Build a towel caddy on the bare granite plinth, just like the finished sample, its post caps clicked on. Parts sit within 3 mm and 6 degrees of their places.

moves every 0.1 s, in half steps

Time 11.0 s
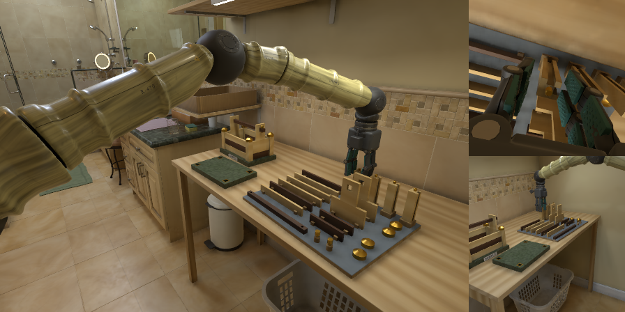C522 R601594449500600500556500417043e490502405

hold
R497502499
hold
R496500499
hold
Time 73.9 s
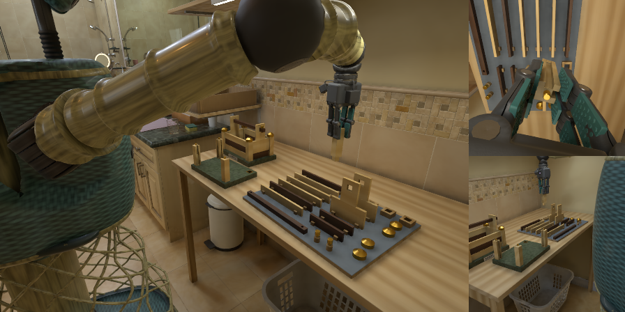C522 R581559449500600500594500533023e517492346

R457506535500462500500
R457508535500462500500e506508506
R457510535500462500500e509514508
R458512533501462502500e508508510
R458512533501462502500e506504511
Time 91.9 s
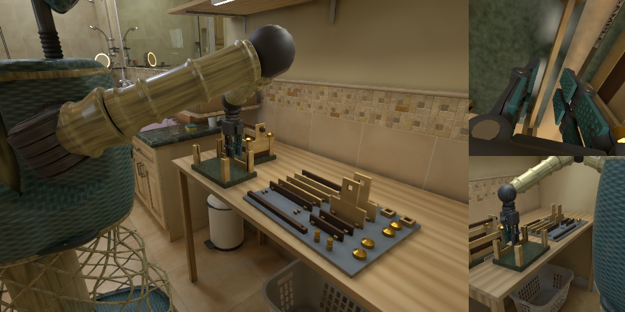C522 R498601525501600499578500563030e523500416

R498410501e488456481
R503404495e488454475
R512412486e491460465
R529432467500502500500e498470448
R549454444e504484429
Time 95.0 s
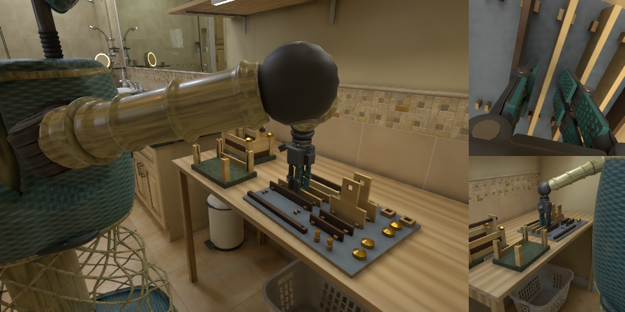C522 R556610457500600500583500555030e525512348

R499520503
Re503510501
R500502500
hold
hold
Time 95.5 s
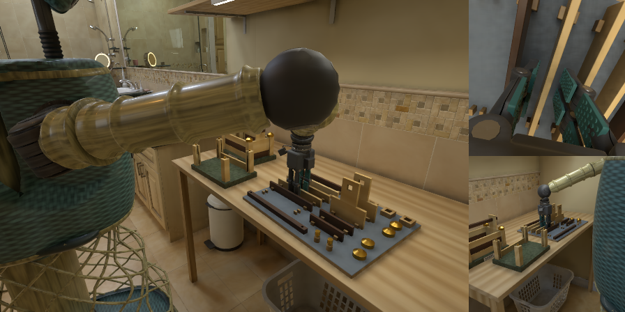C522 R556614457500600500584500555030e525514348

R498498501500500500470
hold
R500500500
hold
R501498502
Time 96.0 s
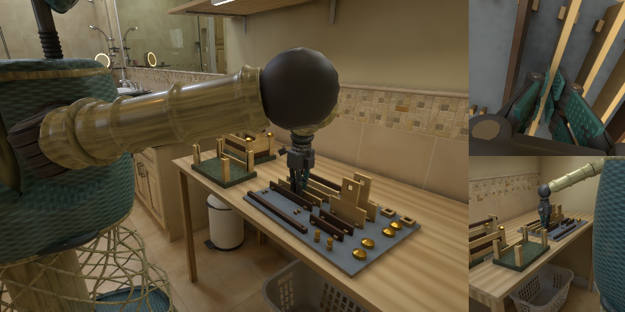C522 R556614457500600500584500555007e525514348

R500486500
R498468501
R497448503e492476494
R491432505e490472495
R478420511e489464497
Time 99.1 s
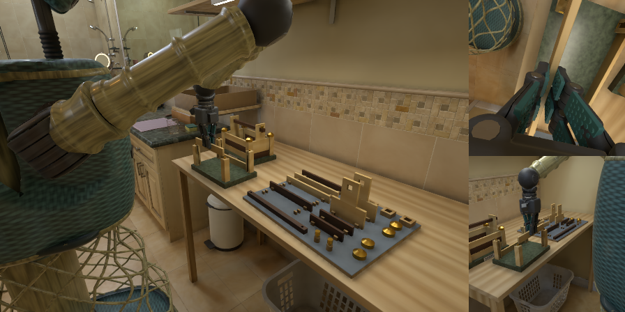C522 R473585505501600499578500562007e518483402

R500504500
R500510500
R500512500
R500512500
R500510500e506512500
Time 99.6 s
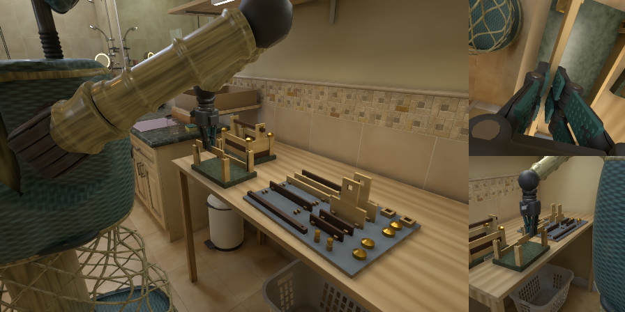C522 R473588505500600499578500562007e518484403

R500508500e506512500
R500506500e504506501
hold
hold
hold
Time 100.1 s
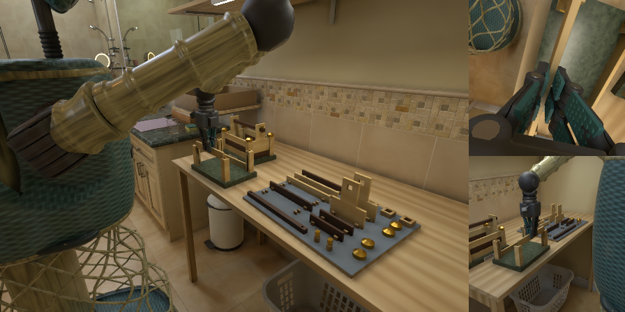C522 R473589505501600499578500562007e519486403

R500512500
R501528502
R501540502
R500546500
R499548498e509526514
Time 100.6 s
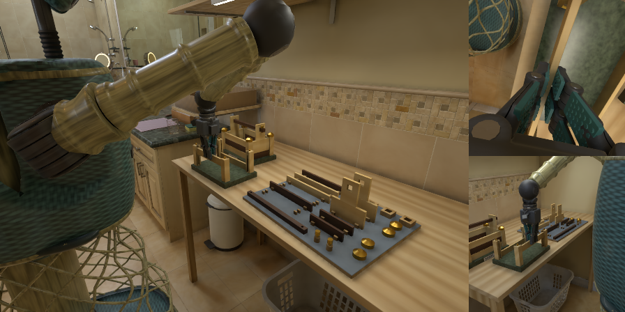C522 R473598505500600499578500562007e520488406

R500546500e511530513
R500546500e509526514
R498546501e506522517
R498538501e504518513
R500526500e503514510
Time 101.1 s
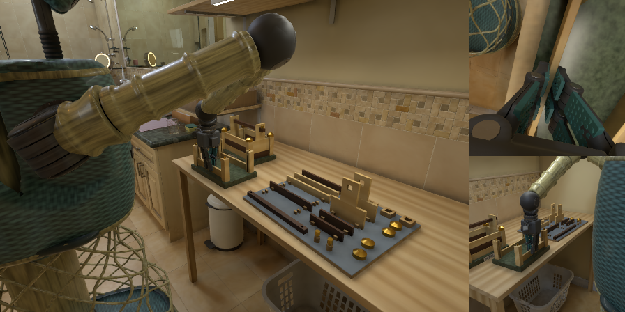C522 R473610505501600499578500562007e522495410

R500512500
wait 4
R500500500
hold
hold
hold
R500500500500500500523
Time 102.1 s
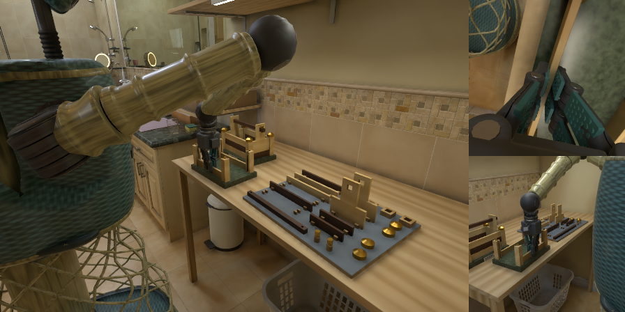C522 R473610505500600500578500562007e522496411

hold
hold
hold
R500494500
R500480500
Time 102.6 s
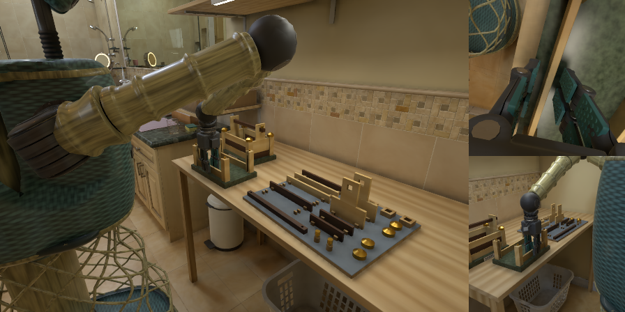C522 R473610505500600500578500562030e522496410

R500460500
R502440499e491470480
R511426494e491466465
R525412481e490462444
R540412468500502500500e494466424
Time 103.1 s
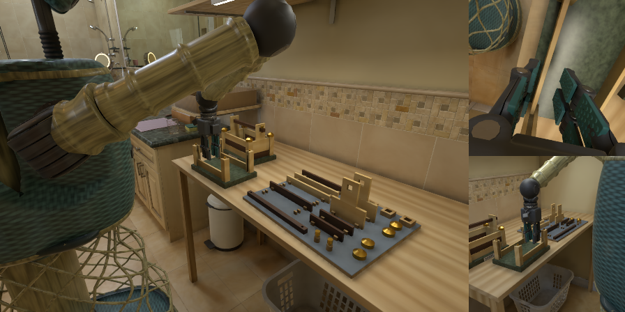C522 R476593503501600500578500562030e520487402

R559424456e498476408
R577446446498502501500e500490403
R586466441498504501500e502502403
R587482438e503512406
R590496435499504498500e503518411
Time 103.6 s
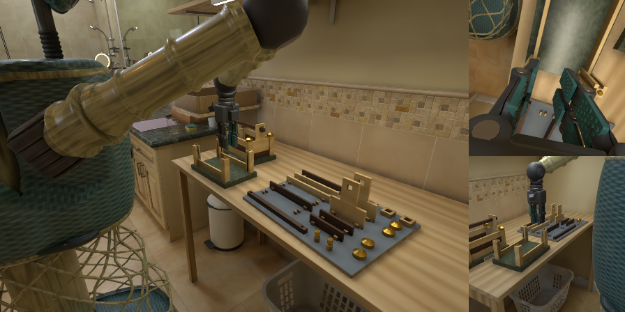C522 R496580488500600500580500560030e520485376

R590506435e500522416
R590514435498504501500e500526422
R591520437e500530429
R588526440500502500500e497528434
R585534439499504498500e497532440
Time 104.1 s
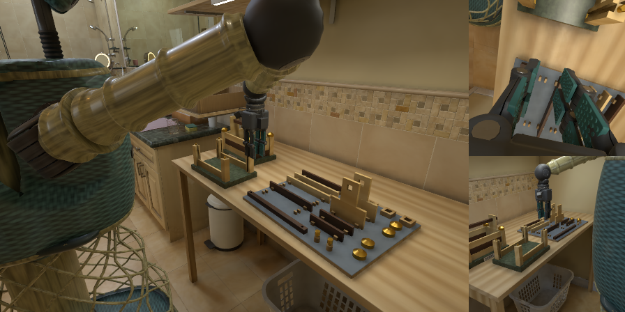C522 R521584471499600500582501558030e520493355

R585538439e499536444
R584542441499504498500e499536450
R579548445e500534460
R570552450e502536468
R553554462e503534478
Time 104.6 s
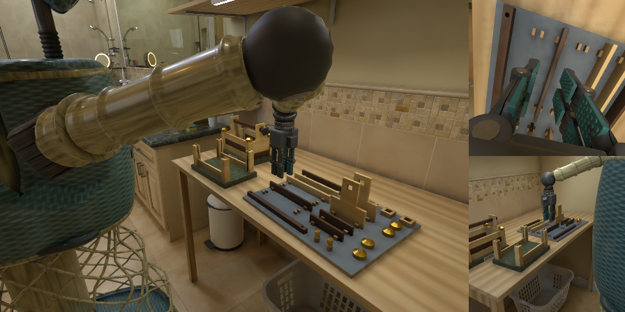C522 R542596455500600499583501556030e520503342

R534550476e505528490
R516538491
R504524499
R500512500
hold
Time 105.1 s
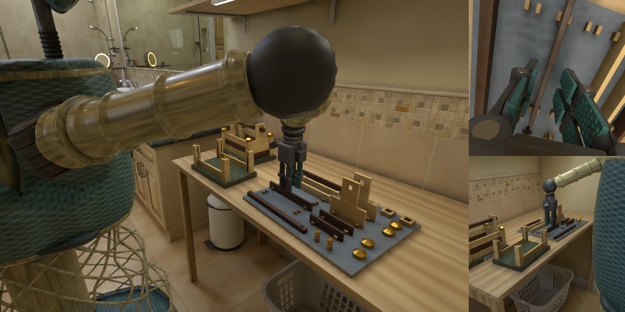C522 R547605451500600499583500556030e521507341

R498500501500502500500
hold
hold
R501508502
R501520502
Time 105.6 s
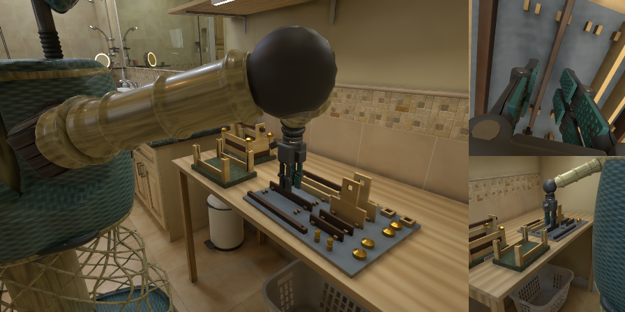C522 R547606451500600499584500555030e521508341

R498530501
R498532501e506516506
R498528501e506516504
R501520502e505514503
hold
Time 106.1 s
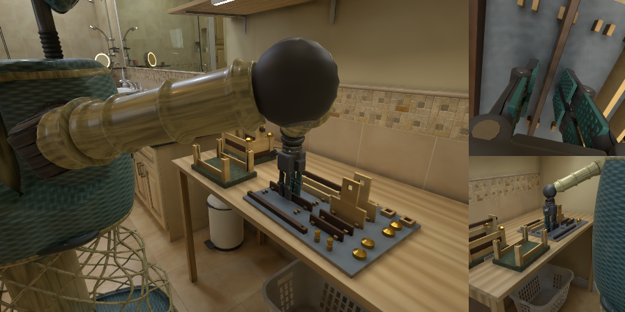C522 R547613451500600499584500555030e522511342

R498502501
hold
hold
R500498500500500500470
hold
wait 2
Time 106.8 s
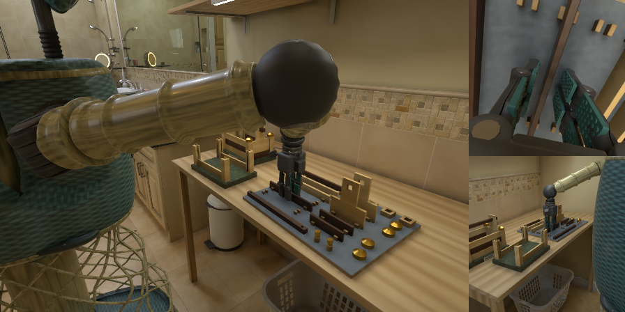C522 R547613451500600499584500555030e522511342

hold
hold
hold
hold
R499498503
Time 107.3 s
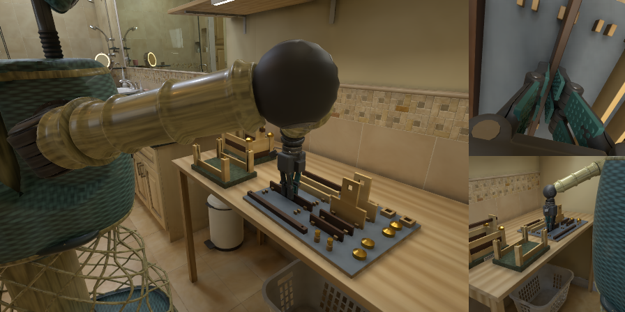C522 R547613451500600499584500555007e522511342

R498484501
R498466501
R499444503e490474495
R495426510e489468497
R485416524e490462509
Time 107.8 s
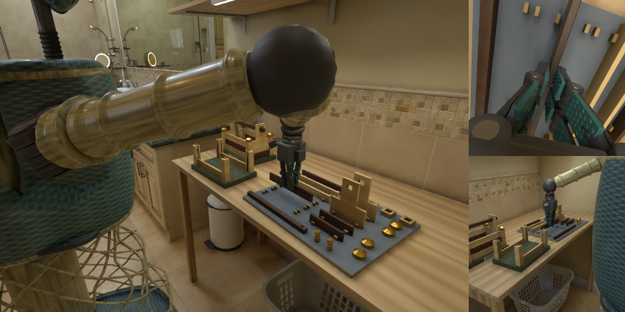C522 R546602452500600499584500555008e520506341

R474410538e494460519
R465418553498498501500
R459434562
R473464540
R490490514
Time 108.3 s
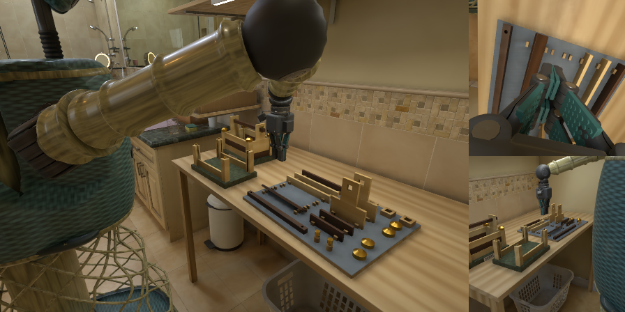C522 R538584465500600498583501556000e520495349

hold
R500500500500500500540
R499490503500500500540
R498480501500500500540
R501490489500500500539
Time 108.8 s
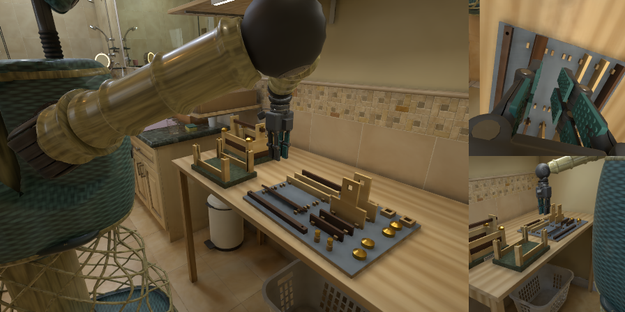C522 R538582465500600499583501556037e519494349

R503512478
R505538469501500497500
R504558461503502497500e500532462
R503570457e502540460
R504574459501500497500e501538464
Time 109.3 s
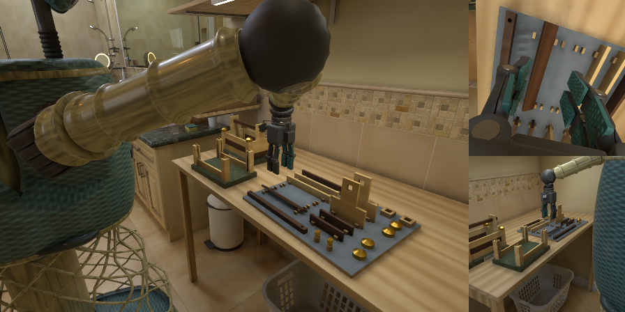C522 R539593456502600500584499555051e519500342

R502568468501500497500e502534474
R501554479e503526482
R500542487e504520492
R501530496
R500516500
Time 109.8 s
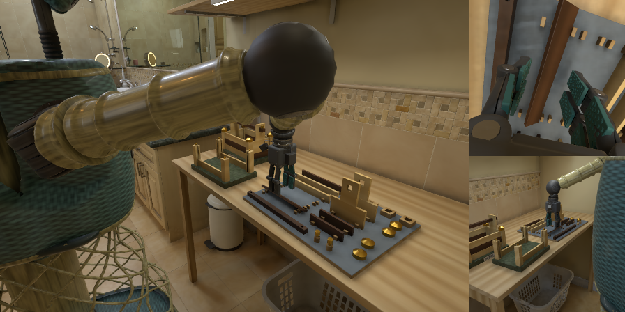C522 R540607450503600501584497555051e520507338

hold
hold
R498486501500500500477
R497476499501500497500
R494472494508500487500
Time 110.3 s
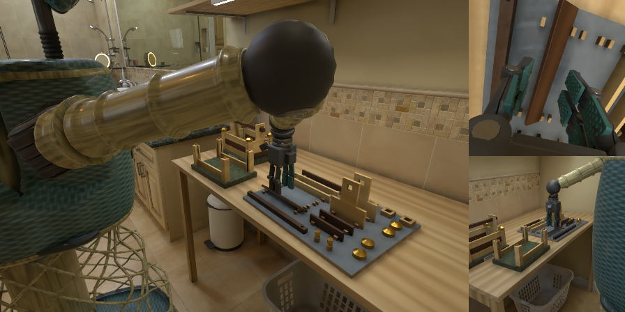C522 R540605450503600501584497555034e519506337

R488478489515500476500
R485482486520500470500e472502440
R485488486520500470500
R485492486520500470500
R483496487520498470500
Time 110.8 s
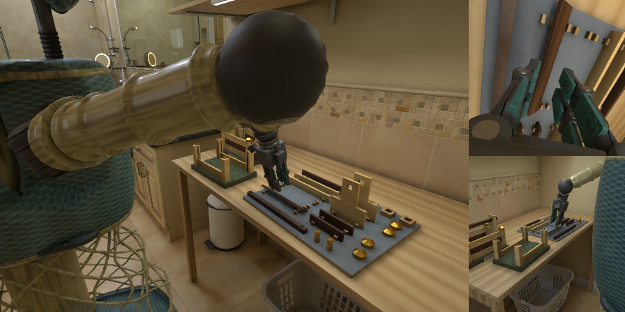C522 R536601446529594517579466552028e512506323

R483500487517498475500
R487506487515500481500
R494516494509500489500
R496520499
R499514503
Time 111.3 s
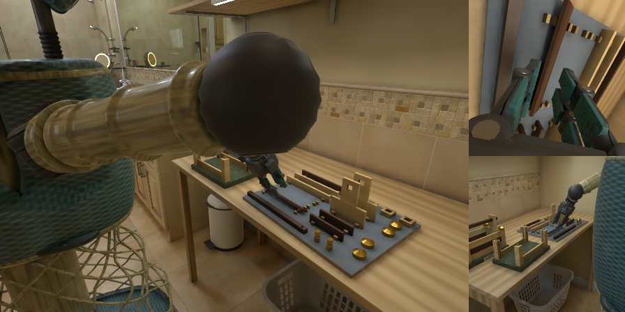C522 R534603444542586527572450548028e509511315

Re503508501
R500500500
hold
R500500500500500500491
R501504502499500498500
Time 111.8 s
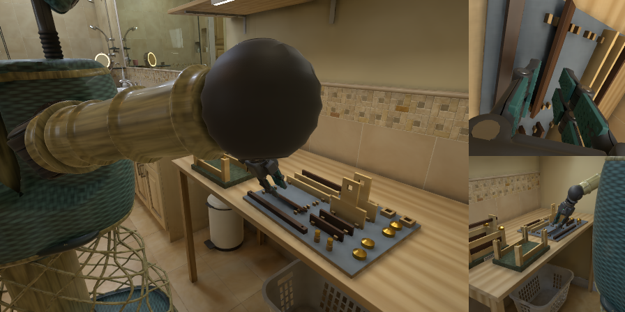C522 R534604444542586527572450548026e509512315

R503508503501502497500
R503510503501502497500
R503510503501500497500
R504508505
R506508504
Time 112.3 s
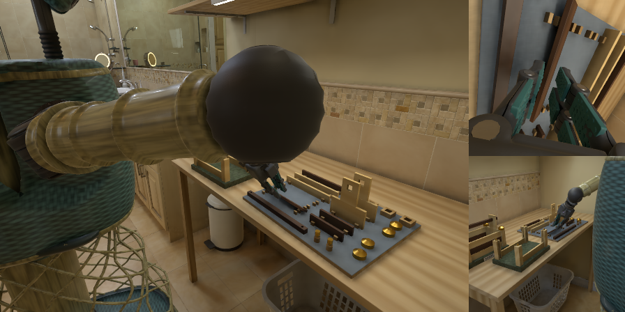C522 R535607445544585528571448547019e510514316

R506510504499500498500
R503510503
R503510503
R504508505
R504508505
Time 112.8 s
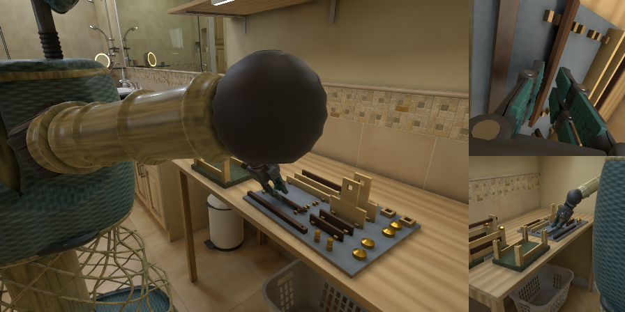C522 R536609445545585528571447547019e511515318

R505510503
R505510503
R505510503
R506510504
R504510505
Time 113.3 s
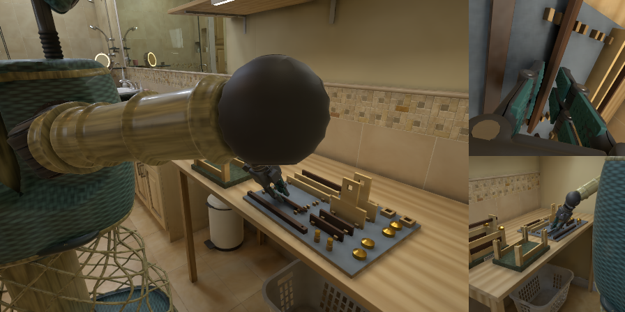C522 R538612446545585528571447547019e513516319

R503508503
R503508503
hold
hold
hold
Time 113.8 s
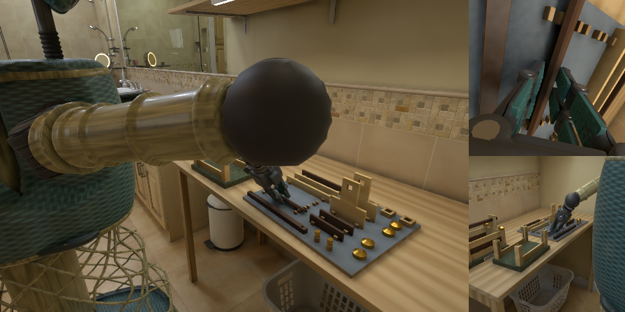C522 R538614447545585528571447547019e513516320

R500498500500500500481
hold
hold
R498502501
R498502501
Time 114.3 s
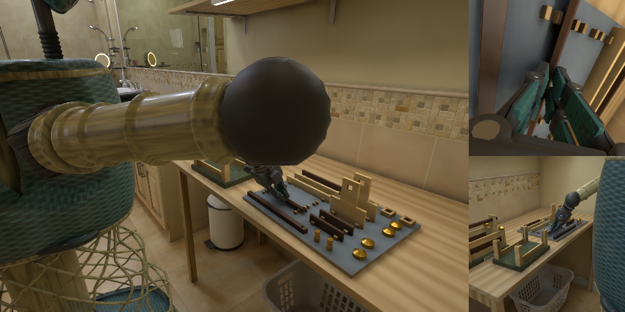C522 R539613447545584528570447547008e513516320

R498488501e498498492
R496468501
R497438503
R494416508
R488404523499500503500e487448506
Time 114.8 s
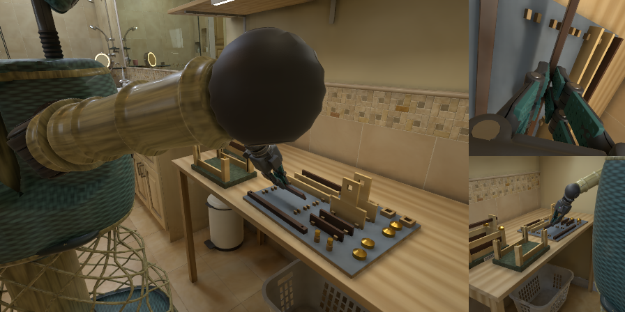C522 R538598448545585528571447547007e511510319

R481406540496500506500e498444528
R472414557493498511500
R464426571490498514500
R457438581488498516500e520438594
R455450588488496516500e523450602
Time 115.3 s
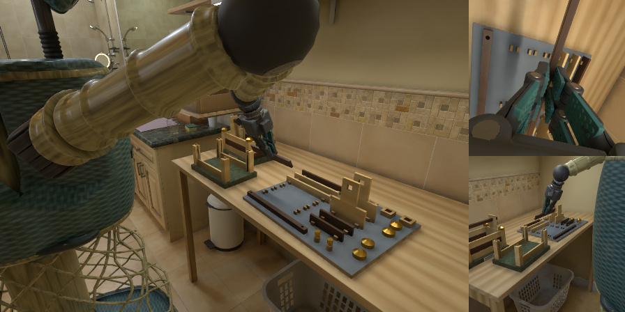C522 R528578466534592521576460552007e513493335

R454462591487496517500e522456608
R452470591487496519500e520464613
R449476596487496519500e519474616
R451484596487496519500e515482617
R449490596487496519500e514492620
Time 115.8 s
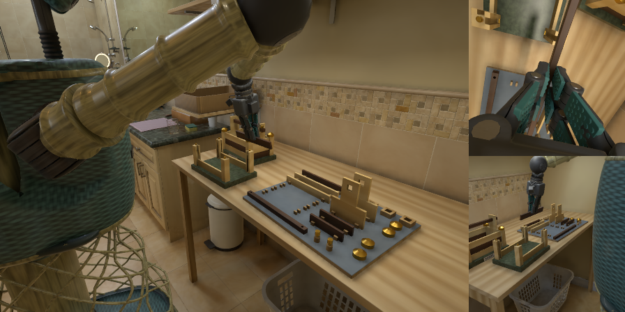C522 R515571492516598510579481559007e518484366

R449492596487498519500e512500620
R449500596487498519500e508506622
R451506596487496519500e503514621
R455512588488496516500e500520611
R460516576489498512500e498522597
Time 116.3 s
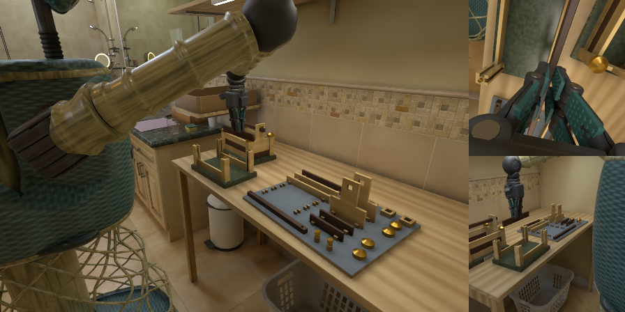C522 R503572515500600499579500562007e520486399

R469520559496498506500e498518572
R478526541
R489526518501500502500
R497524505
R500514500
